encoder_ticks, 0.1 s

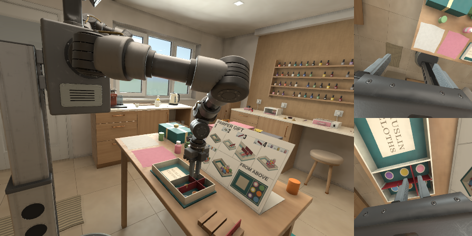R joints 86 44 -120 106 -58 -12 62, 451 -326 71, 1 0 -100, 100 -4 1, 24. L joints -18 138 24 112 -67 40 139, 428 428 468, 0 0 -100, 0 -100 0, 110. Torso joints 854. Base. Camera -28 -772 466, 60 76 -22, 79 -60 8
3022,2546,679,3255,1387,1910,2751,24,1839,3621,2317,3326,1288,2502,3631,110,854,0,0,2048

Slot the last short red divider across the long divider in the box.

3045,2579,689,3275,1363,1927,2792,24,1839,3622,2318,3327,1288,2503,3632,110,853,0,0,2048
